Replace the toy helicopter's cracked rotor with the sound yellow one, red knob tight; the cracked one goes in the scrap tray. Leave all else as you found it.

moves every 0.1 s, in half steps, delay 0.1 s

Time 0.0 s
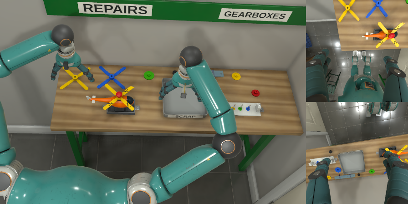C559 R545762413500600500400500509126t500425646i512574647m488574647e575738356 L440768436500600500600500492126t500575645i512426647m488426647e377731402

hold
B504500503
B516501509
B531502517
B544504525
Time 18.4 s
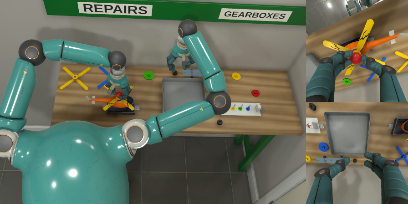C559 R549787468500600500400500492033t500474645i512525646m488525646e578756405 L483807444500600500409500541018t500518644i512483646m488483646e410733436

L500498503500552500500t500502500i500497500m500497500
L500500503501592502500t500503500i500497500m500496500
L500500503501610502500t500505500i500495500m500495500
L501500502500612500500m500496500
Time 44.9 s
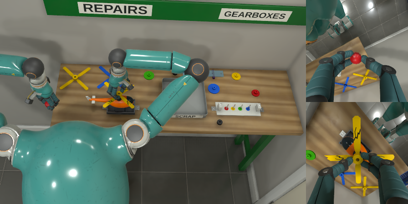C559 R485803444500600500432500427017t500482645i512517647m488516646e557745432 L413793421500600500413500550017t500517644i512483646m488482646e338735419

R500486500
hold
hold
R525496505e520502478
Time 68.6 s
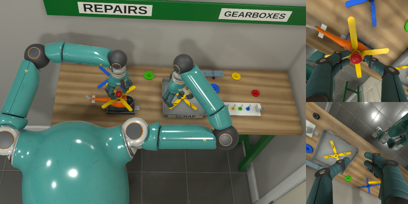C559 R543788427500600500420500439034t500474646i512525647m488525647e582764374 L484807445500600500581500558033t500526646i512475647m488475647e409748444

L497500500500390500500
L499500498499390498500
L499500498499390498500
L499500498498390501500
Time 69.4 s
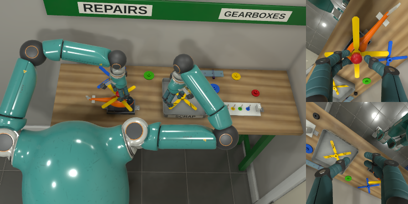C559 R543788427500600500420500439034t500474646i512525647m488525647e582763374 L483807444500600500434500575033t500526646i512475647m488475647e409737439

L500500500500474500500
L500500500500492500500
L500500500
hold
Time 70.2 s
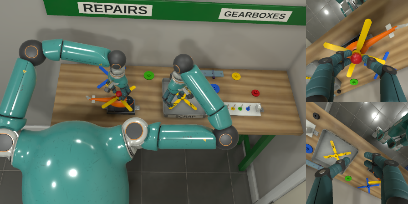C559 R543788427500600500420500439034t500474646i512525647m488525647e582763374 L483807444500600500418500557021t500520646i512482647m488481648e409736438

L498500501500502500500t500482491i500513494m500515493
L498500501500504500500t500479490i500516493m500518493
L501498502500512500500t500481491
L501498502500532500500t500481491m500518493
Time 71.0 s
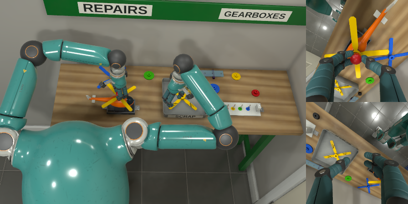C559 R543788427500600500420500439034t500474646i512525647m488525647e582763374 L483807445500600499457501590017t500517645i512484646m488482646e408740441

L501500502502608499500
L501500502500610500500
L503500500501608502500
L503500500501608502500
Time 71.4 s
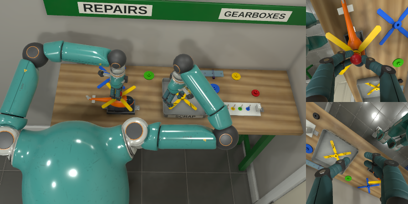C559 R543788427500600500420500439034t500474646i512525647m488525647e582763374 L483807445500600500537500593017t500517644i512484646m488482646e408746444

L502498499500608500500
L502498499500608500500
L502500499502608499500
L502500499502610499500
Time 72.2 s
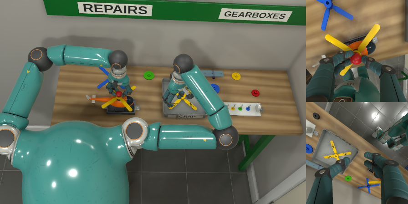C559 R543788427500600500420500439034t500474646i512525647m488525647e582763374 L484807444500600500590500457017t500517644i512484646m488482646e410756447

L499500498500610500500
L497500497500610500500
L497502497500608500500
L497500500501608502500
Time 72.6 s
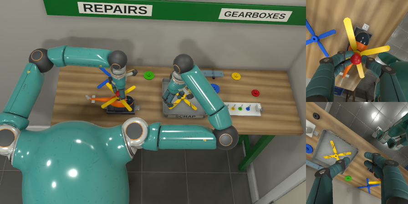C559 R543788427500600500420500439034t500474646i512525647m488525647e582764374 L484807444500600500529500404017t500517644i512484646m488482646e410759448

L497500500501608502500
L497500500500608500500
L497502500500610500500e498502501
L498502501500610500500e496486498
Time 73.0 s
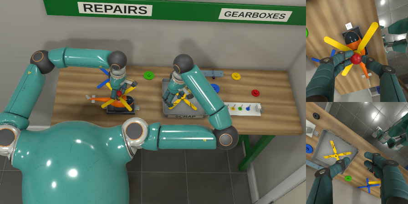C559 R543788427500600500420500439034t500474646i512525647m488525647e582764374 L483807443500600500450500414017t500517644i512484646m488482646e410762449

L497500503500600500500t500478490i500516494m500521492
L497500503500562500500t500475488i500518493m500523491
L498500501500522500500t500476489m500522491
Lt500481492i500514495m500518493
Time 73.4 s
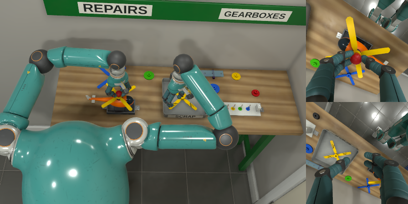C559 R543788427500600500420500439034t500474646i512525647m488525647e582763374 L483807444500600500410500456016t500517644i512484646m488482646e409761449

Lm500519493
Lt500486494i500511496m500514495
Lt500495498i500504499m500505499
Lt500501500i500499500m500499500
L500500500500496500500t500502500i500498500m500498500
L500500500500486500500t500502500i500497500m500497500
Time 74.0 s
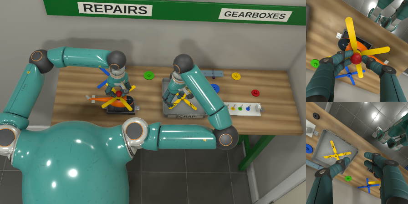C559 R543788427500600500420500439034t500474646i512525647m488525647e582763374 L483807444500600500410500456020t500519645i512482646m488480647e409762449

L500500500500448500500t500503500i500496500m500496500
L502500499500410500500t500505500i500494500m500495500
L503498500500394500500t500505500i500494500m500497500
L503498500500390500500i500497500e500480494
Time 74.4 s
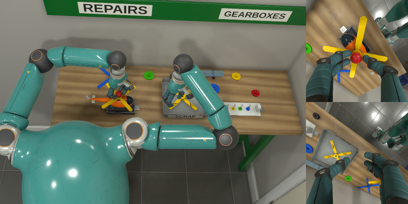C559 R543788427500600500420500439034t500474646i512525647m488525647e582763374 L483807444500600500441500419029t500523645i512477646m488475647e409760448

L503500500499390498500
L503500500499390498500
L503500500499390498500
L501500502500388500500e499476493
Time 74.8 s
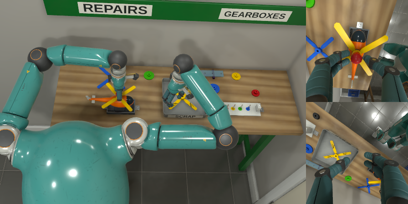C559 R543788427500600500420500439034t500474646i512525647m488525647e582764374 L484807444500600500520500402033t500526645i512475646m488475647e409757447

L501500502500388500500
L500500503500390500500
L500500503500390500500
L500500503500390500500
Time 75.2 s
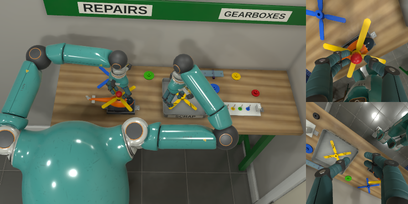C559 R543788427500600500420500439034t500474646i512525647m488525647e582763374 L484807444500600500587500450033t500526645i512475646m488475647e409752446

L500498500499390498500
L498500501499390498500e495470488
L498500501500390500500
L498500501500390500500
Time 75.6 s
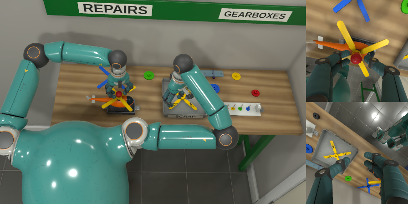C559 R543788427500600500420500439034t500474646i512525647m488525647e582763374 L484807445500600500595500531033t500526645i512475646m488475647e409747444

L498500501500390500500
L498500501500392500500
L499500498499390498500
L499500498499388498500
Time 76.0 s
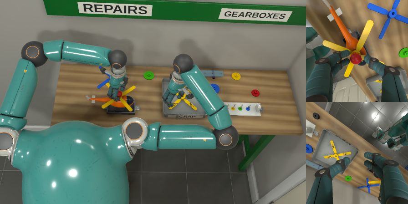C559 R543788427500600500420500439034t500474646i512525647m488525647e582764374 L483807445500600500541500591033t500526645i512475646m488475647e409741441

L497500500500390500500e502484490
L497500500500390500500
L497500497500390500500e499496498
L499498496500396500500
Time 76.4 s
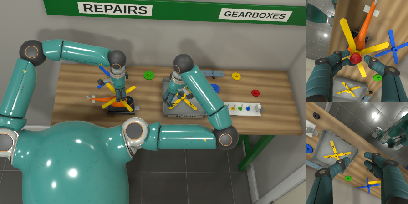C559 R543788427500600500420500439034t500474646i512525647m488525647e582764374 L483807445500600501459500591033t500526645i512475646m488475647e409737439

L499500498499420498500
L500500500499448498500
L500500500500472500500
hold
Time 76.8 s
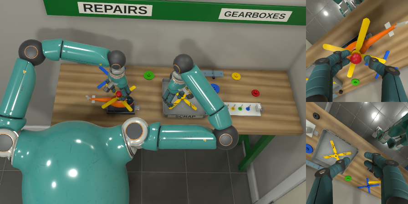C559 R543788427500600500420500439034t500474646i512525647m488525647e582763374 L482807444500600500419500558033t500526645i512475646m488475647e409735437

hold
Lt500497500i500504500m500505499
Lt500489500i500512500m500513499
L500500500498502501500m500512500
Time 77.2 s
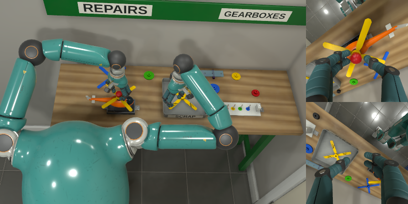C559 R543788427500600500420500439034t500474646i512525647m488525647e582763374 L483807444500600501418500557029t500524645i512477646m488477646e409734437

Lt500499500i500501500m500501500
L498502501500504500500t500493496i500505497m500506497
L498502501500512500500t500482491i500513494m500514493
L500502503500532500500t500476488i500518492m500520491
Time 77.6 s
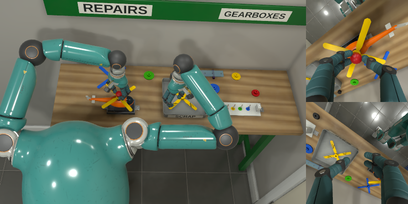C559 R543788427500600500420500439034t500474646i512525647m488525647e582763374 L483807444500600500419500559019t500518644i512482646m488481646e409735437

L501500502500556500500
L501500502500582500500t500475488i500519492m500522491
L501500502500598500500
L501500502500606500500t500475487i500519492m500523491
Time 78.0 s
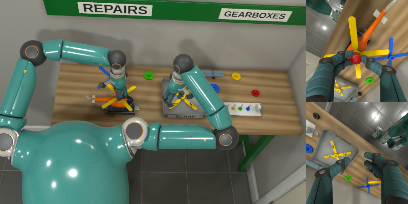C559 R543788427500600500420500439034t500474646i512525647m488525647e582763374 L483807445500600500457500590017t500517644i512484645m488482646e409738440

L501500502500608500500
L501500502503606500500
L503500500503606500500
L503500500500608500500
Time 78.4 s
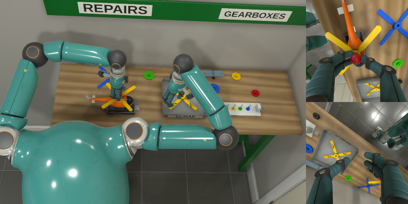C559 R543788427500600500420500439034t500474646i512525647m488525647e582763374 L483807445500600500536500593017t500517644i512484645m488482646e408745443

L503500500500608500500
L503500500500608500500
L502500499501606502500
L502500499503606500500
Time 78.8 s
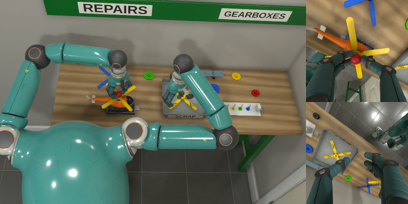C559 R543788427500600500420500439034t500474646i512525647m488525647e582763374 L484808445500600499593500538016t500517644i512484645m488482646e409751446

L500500497502608499500
L499500498500608500500
L499500498500608500500
L499500498500608500500e498514504
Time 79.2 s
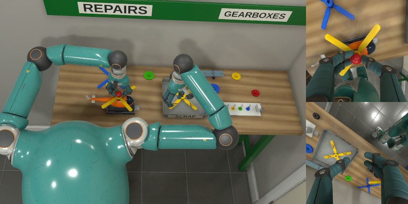C559 R543788427500600500420500439034t500474646i512525647m488525647e582763374 L484807444500600500591500459016t500517644i512484645m488482646e409755447

L499502498500606500500
L499500498501608502500
L499500498501608502500
L499502498500608500500m500524489
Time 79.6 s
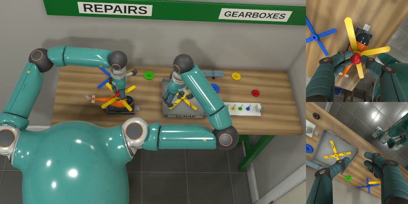C559 R543788427500600500420500439034t500474646i512525647m488525647e582764374 L484807444500600500532500405016t500517644i512484645m488482646e410759448

L497502500500606500500
L497502500500608500500
L496500501500608500500
L496500501500606500500
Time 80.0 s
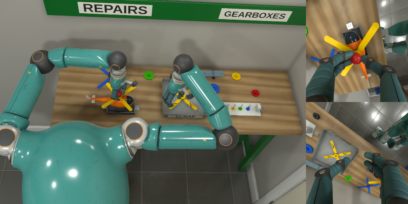C559 R543788427500600500420500439034t500474646i512525647m488525647e582764374 L483808444500600500453500412016t500517644i512484645m488482646e410762449

L498502501500600500500
L498502501500562500500
L498500501500522500500
hold
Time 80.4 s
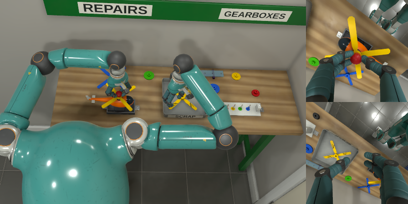C559 R543788427500600500420500439034t500474646i512525647m488525647e582764374 L483808444500600500413500452016t500517644i512484645m488482646e410765449

hold
Lt500481491i500514495m500518493
Lt500493498i500505499m500506498e499490498
L500500500500496500500t500501500i500499500m500499500
L500500500500484500500t500502500i500498500m500498500e499476496
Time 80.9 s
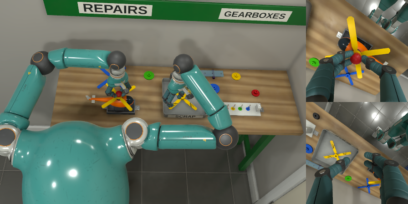C559 R543788427500600500420500439034t500474646i512525647m488525647e582764374 L483808444500600500412500452017t500517644i512483646m488481646e410764449

L500500500500448500500t500503500i500498500m500498500
L500500500500410500500t500503500i500497500m500497500e498472494
L502500499500394500500t500503500
L503498500499392498500t500501500i500498499
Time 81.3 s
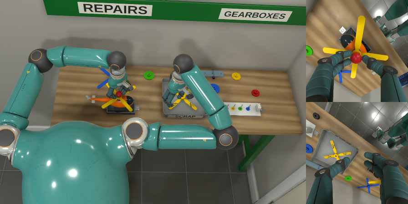C559 R543788427500600500420500439034t500474646i512525647m488525647e582763374 L483808444500600500437500423024t500521644i512480646m488479646e409759448

L503500500499392498500t500501500i500498500
L503500500500390500500t500502500i500497500m500499500
L503500500500390500500t500503501i500497501m500499500
L503500500499392498500m500499500
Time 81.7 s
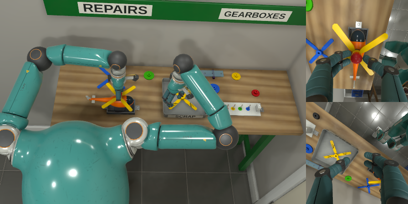C559 R543788427500600500420500439034t500474646i512525647m488525647e582763374 L483808444500600500514500401028t500523644i512478646m488477646e409755447

L500500503499392498500t500502501m500499500e499478493
L500500503500390500500
L501500502500390500500i500499500e500486494
L501498502500392500500
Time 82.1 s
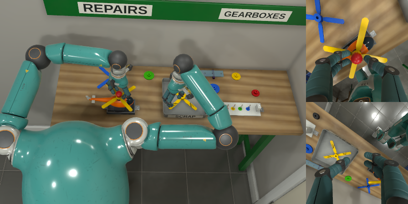C559 R543788427500600500420500439034t500474646i512525647m488525647e582764374 L484808444500600500583500444032t500525645i512476646m488476646e409751446

L500500503500392500500
L498500501499390498500
L498500501499390498500
L498500501500390500500
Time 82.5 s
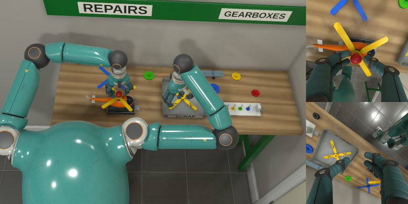C559 R543788427500600500420500439034t500474646i512525647m488525647e582764374 L484807445500600500597500522033t500526645i512475646m488475646e409747444

L498500501500392500500
L497500500500392500500
L497500500500390500500e501468483
L497500500500390500500
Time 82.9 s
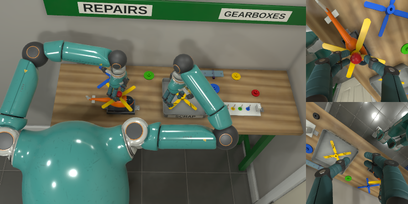C559 R543788427500600500420500439034t500474646i512525647m488525647e582764374 L483807445500600500549500587033t500526645i512475646m488475646e409742442

L499500498499392498500
L499500498499392498500e501486492
L499500498500390500500e499498498
L499500498500396500500
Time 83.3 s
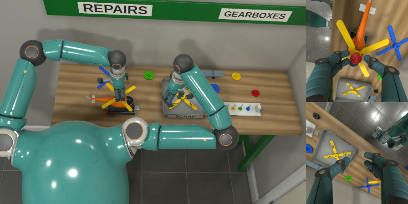C559 R543788427500600500420500439034t500474646i512525647m488525647e582763374 L483807445500600500469500595033t500526645i512475646m488475646e409737439

L499500498500420500500
L499500498500446500500
L502500499499474498500
L500500500
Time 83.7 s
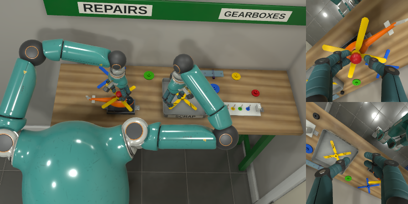C559 R543788427500600500420500439034t500474646i512525647m488525647e582764374 L483807444500600500420500560033t500526645i512475646m488475646e409735437

hold
L500500500500500500500
hold
Lt500496500i500504500m500504500
Lt500488500i500512500m500511500
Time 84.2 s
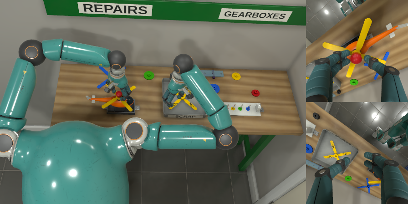C559 R543788427500600500420500439034t500474646i512525647m488525647e582764374 L483807444500600500418500557033t500525645i512475646m488476646e409734437

Lm500511500
Lt500497499i500502499m500502499
L498500501500502500500t500488494i500507496m500509496
L498500501500506500500t500480489i500513493m500515493
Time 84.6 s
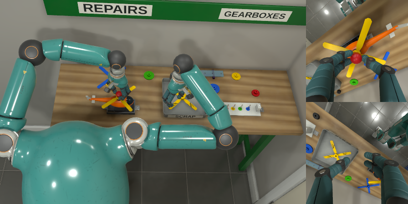C559 R543788427500600500420500439034t500474646i512525647m488525647e582764374 L483807444500600500418500557021t500519646i512482647m488480647e409734437

L500500500500512500500t500481491i500513495m500516494
L500500500501532502500t500481491i500514495m500518493
L498500501501556502500t500481492m500518494
L500500503500580500500
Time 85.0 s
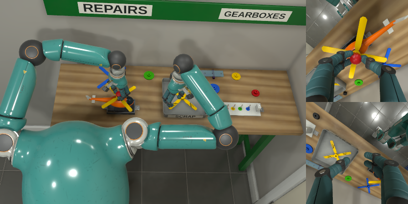C559 R543788427500600500420500439034t500474646i512525647m488525647e582764374 L483808444500600500430500571017t500517644i512483645m488481646e409735438

L501500502500596500500
L501500502500604500500
L501500502501608502500
L501500502501606502500
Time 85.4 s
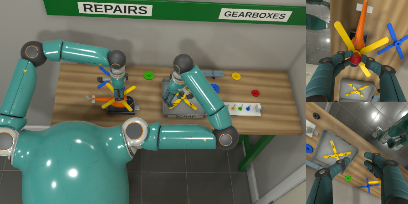C559 R543788427500600500420500439034t500474646i512525647m488525647e582764374 L483808445500600500496500600017t500517645i512483645m488481646e408741442

L503500500501606502500
L503500500500608500500
L503500500500606500500
L500500500500606500500
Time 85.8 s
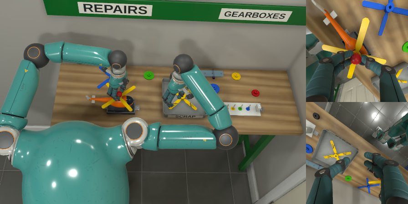C559 R543788427500600500420500439034t500474646i512525647m488525647e582764374 L483808445500600500569500572017t500517645i512483645m488481646e409748444

L502500499502606499500
L502500499502606499500e501512504
L500500497501608502500
L499500498501608502500
